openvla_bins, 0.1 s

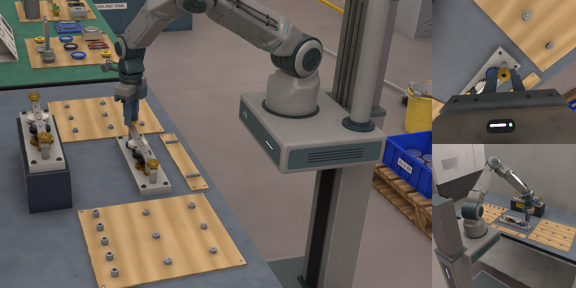R -250 -73 1834, -5 89 46, 39 -40 83, 29. Base. Camera 870, 5 -89 -46

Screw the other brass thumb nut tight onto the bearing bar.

128 128 128 128 128 128 0 128 128 128
